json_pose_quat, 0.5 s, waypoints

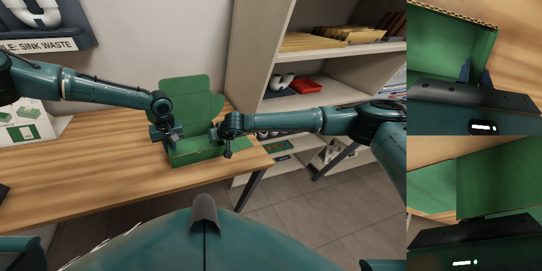R 532 -56 20, 51 18 -84, -31 95 1, 3. L 461 135 36, -1 2 -100, -32 95 2, 19. Base. Head 0 45. Camera 109 0 461, 71 0 -71, 1 -100 0
{"right": {"position": [0.532, -0.056, 0.020], "rotation": [0.277, -0.148, 0.948, 0.049], "gripper": 0.003}, "left": {"position": [0.461, 0.135, 0.036], "rotation": [0.002, 0.164, -0.986, -0.009], "gripper": 0.019}, "base": [0.000, 0.000, 0.000], "head": [0.006, 0.785]}

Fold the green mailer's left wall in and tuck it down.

{"right": {"position": [0.531, -0.054, 0.011], "rotation": [0.281, -0.146, 0.947, 0.052], "gripper": 0.000}, "left": {"position": [0.460, 0.139, 0.035], "rotation": [-0.002, 0.166, -0.985, 0.035], "gripper": 0.000}}
